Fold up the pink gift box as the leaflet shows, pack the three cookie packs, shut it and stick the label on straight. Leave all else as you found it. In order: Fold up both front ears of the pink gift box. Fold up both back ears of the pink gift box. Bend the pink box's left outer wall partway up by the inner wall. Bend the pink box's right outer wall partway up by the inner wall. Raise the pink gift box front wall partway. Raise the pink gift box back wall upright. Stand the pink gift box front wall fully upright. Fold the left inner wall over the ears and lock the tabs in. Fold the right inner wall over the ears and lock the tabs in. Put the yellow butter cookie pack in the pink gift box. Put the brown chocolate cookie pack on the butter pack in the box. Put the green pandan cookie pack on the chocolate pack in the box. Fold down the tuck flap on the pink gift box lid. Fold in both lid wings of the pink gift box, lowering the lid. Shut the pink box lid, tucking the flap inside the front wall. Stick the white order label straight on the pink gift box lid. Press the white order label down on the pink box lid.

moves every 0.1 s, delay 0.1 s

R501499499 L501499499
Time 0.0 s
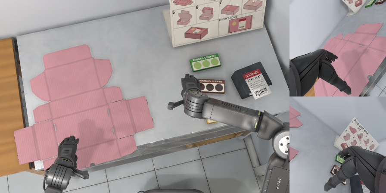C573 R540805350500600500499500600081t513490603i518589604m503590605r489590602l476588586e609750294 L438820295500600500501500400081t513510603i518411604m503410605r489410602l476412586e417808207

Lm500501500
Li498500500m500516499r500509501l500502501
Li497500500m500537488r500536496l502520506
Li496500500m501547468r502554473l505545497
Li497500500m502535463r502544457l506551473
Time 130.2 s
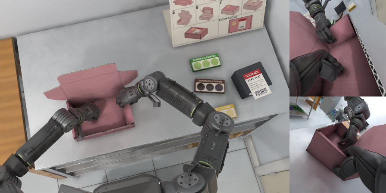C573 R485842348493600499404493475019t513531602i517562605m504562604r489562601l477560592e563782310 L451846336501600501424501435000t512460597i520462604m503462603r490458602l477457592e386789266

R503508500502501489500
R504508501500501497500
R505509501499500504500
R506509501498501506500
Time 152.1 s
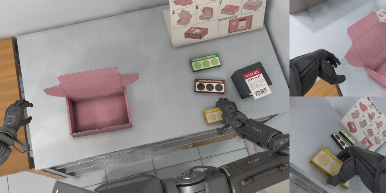C573 R582845339500600500478500598063t512502604i517577605m504578605r489579602l477579590e604739280 L400796328522589541498542409032t512483605i518439605m503438605r490438602l477436592e359753222

Rt500506500i500495500m500495500r500496500l500496501
Rt500505500i500495500m500495500r500496500l500495501
Rt500501500i500499500m499500500r500495500l500496500
Rt501506500i500497500m500499500r500494500l499498499
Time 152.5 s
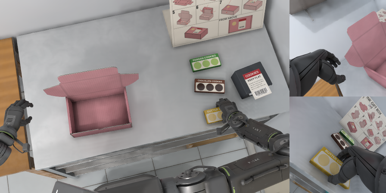C573 R582845339500600500478500598055t512505604i517573605m504573605r489574602l478571593e604739280 L400796328522589541498542409032t512483605i518439605m503438605r490438602l477436592e359753222

Rt501512500i500495500m500498500
Rt501516499i500493500m500497499r500499500
Rt500515499
Rt499515499i500492500m500496500l500499500
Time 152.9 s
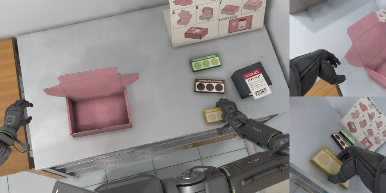C573 R582845339500600500478500598053t513507604i517573605m503573605r489573603l477570592e604739280 L400796328522589541498542409032t512483605i518439605m503438605r490438602l477436592e359753222

Ri500491500
Rm500495500
hold
hold
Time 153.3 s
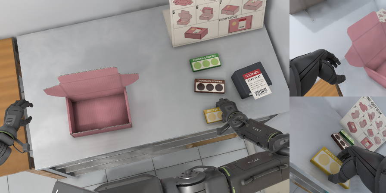C573 R582845339500600500478500598052t512508605i517572605m503573606r489573602l477569592e604739280 L400796328522589541498542409032t512483605i518439605m503438605r490438602l477436592e359753222

R500485499
R497471499
R485462503
R470461507501501500500
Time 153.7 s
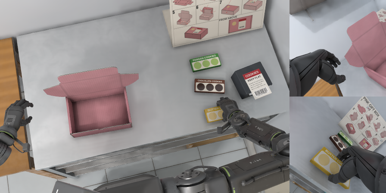C573 R582841339500600500478500598052t512508605i517572605m503573606r489573602l477569592e605735280 L400796329522589541498542409032t512483605i518439605m503438605r490438602l477436592e359753222

R459463510500501500500
R454465510
R447471509
R440479508
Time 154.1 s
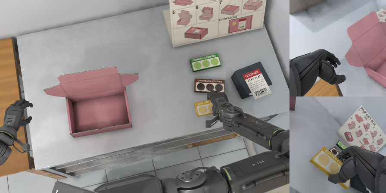C573 R567827343501600501479499598052t512508605i517572605m503573606r489573602l477569592e606730279 L400796328522589541498542409032t512483605i518439605m503438605r490438602l477436592e359753222

R435484507500501501500
R433486507
R432486506e482530529
R433486507
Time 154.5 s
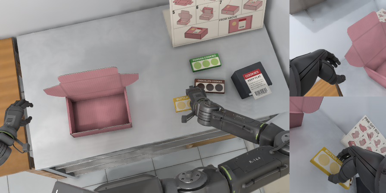C573 R545821345500600500480500598052t512508605i517572605m503573606r489573602l477569592e603737284 L400796328522589541498542409032t512483605i518439605m503438605r490438602l477436592e359753222

R433485507500501500500
R434486506
R437490501500501503500
R440495496500500505500
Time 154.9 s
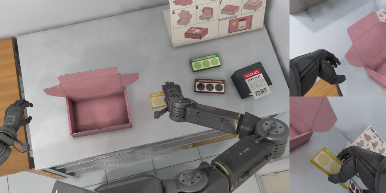C573 R521817348500600500481500598052t512508605i517572605m503573606r489573602l477569592e595748295 L400796328522589541498542409032t512483605i518439605m503438605r490438602l477436592e359753222

R443498492499500507500
R445499490499500507500
R446499490499500508500e466524518
R446499490499500508500e464522517
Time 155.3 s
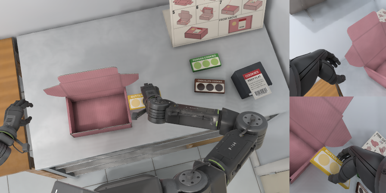C573 R501816345493600499482500598052t512508605i517572605m503573606r489573602l477569592e583759303 L400796328522589541498542409032t512483605i518439605m503438605r490438602l477436592e359753222

R445500490499500508500e461522516
R446500490499500507500e460522513
R452503491e460520511
R459506493
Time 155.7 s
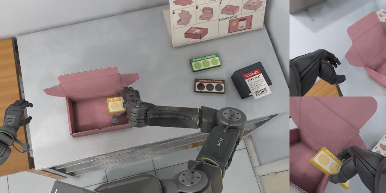C573 R481816342484599497482500598052t512508605i517572605m503573606r489573602l477569592e570767309 L400796328522589541498542409032t512483605i518439605m503438605r490438602l477436592e359753222

R464508494500500500500
R467510494500500499500
R476515495501500495500
R486520497502500491500
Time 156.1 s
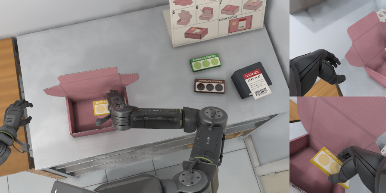C573 R468819340484599497482500598052t512508605i517572605m503573606r489573602l477569592e557773311 L400796328522589541498542409032t512483605i518439605m503438605r490438602l477436592e359753222

R492524498502500489500e474501508
R495526498502500488500e474488518
R498529499502500492500e479488516
R501532500e486496506
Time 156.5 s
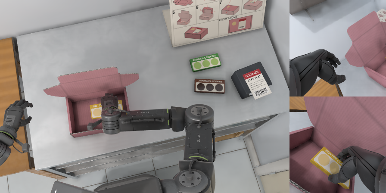C573 R465828339497600499482500598052t512508605i517572605m503573606r489573602l477569592e548774314 L400796328522589541498542409032t512483605i518439605m503438605r490438602l477436592e359753222

R502534500
R502533499
R502528499500500500500
R501520499
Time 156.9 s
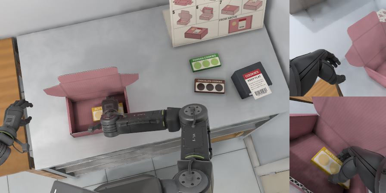C573 R465840340499600500482500598052t512508605i517572605m503573606r489573602l477569592e544774314 L400796328522589541498542409032t512483605i518439605m503438605r490438602l477436592e359753222

R501511499
hold
R501501499
hold
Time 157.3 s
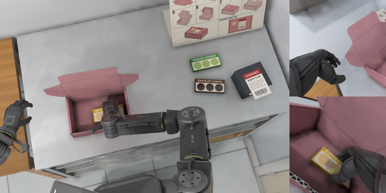C573 R465844339500600500482500598052t512508605i517572605m503573606r489573602l477569592e542776312 L400796328522589541498542409032t512483605i518439605m503438605r490438602l477436592e359753222

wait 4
R502499500
hold
hold
hold
Rt500511500i500494500m500497500r501498500
R501500499500500499500t500504500i500498500m500499500r500499500
Rt500499500i500501500m500501500r500501500l500501500
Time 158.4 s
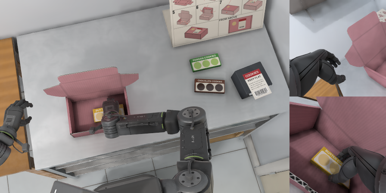C573 R466844340500600500482500598052t512508605i517572605m503573606r489573602l477569592e543776312 L400796328522589541498542409032t512483605i518439605m503438605r490438602l477436592e359753222

R501497499t500499500i500501500m500501500r500502500l500502500
R502483499500500501500t500499500i500502500m500502500r500503500l500503500
R502467500t500498500i500502500m500503500r500503500l500503500e508488510
R502456500500500502500t500494500i500506500m500506500r500506500l500504500e510484513
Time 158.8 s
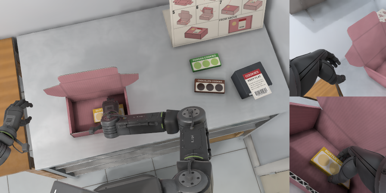C573 R466843339500600500482500598057t512505605i517574605m503574606r489575603l477571592e543776313 L400796328522589541498542409032t512483605i518439605m503438605r490438602l477436592e359753222

R503454500500500502500t500493500i500506500l500507498e511483512
R511459501499500505500e522484507
R520466502498500509500l500505498e534484501
R528471503498500511500e543484497
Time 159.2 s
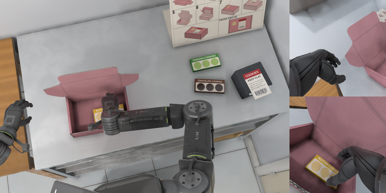C573 R467828340497600500482499598069t512499605i517580605m503580606r489580603l477577590e548770316 L400796328522589541498542409032t512483605i518439605m503438605r490438602l477436592e359753222

R533474503498500511500t500498500i500502500m500503500r500503500l500503499e546482493
R541481504499500506500e545481491
R549489505500500500500
R555495506500500495500l500501500
